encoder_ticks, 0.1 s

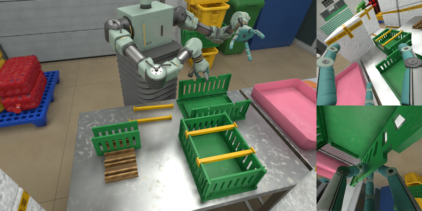R joints 73 2 -82 111 -151 100 99, 392 166 147, 19 40 -90, -91 41 -1, 1, tips 0 -13 145, 6 5 144, -4 5 145. L joints 26 58 3 122 -114 68 -112, 521 284 357, 73 -62 -29, -64 -77 2, 142, tips 0 82 147, 71 -41 147, -71 -41 147. Torso joints 385. Base. Camera 986 -613 776, -60 44 -67, 59 81 -1
2880,2071,1115,3310,327,3181,3169,1,0,-13,145,6,5,144,-4,5,145,2347,2704,2080,3441,746,2825,769,142,0,82,147,71,-41,147,-71,-41,147,385,0,0,2048

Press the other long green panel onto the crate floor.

2880,2073,1115,3312,326,3181,3170,42,0,19,122,-28,-16,108,31,-18,105,2346,2704,2081,3440,747,2825,769,142,0,82,147,71,-41,147,-71,-41,147,385,0,0,2048
